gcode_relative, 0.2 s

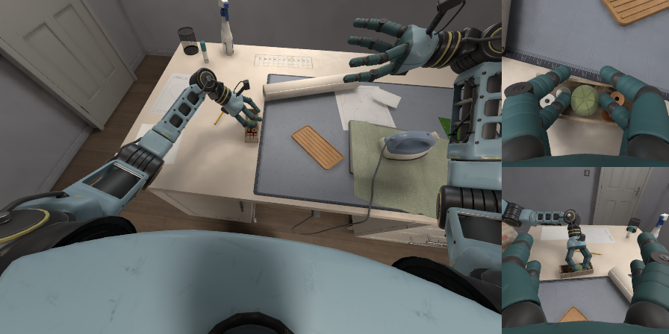R 545 -173 322, 17 97 -15, 98 -15 11, 112, tips 19 -66 131, 19 66 131, -19 66 131, -19 -66 131. L 582 51 48, 11 -72 -69, -97 -24 9, 31, tips 19 24 132, 19 -24 131, -19 -24 131, -19 24 131. Camera 117 7 534, 45 6 -89, 12 -99 0

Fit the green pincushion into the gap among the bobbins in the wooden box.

T2 G91 G1 X0.0 Y0.0 Z0.0 A0.0 B0.0 C0.0 S39.6
T2 M100 (thumb) 0.0 2.8 0.0
T2 M100 (index) 0.0 -8.3 -0.3
T2 M100 (middle) 0.0 -13.1 0.9
T2 M100 (ring) 0.0 9.1 1.3
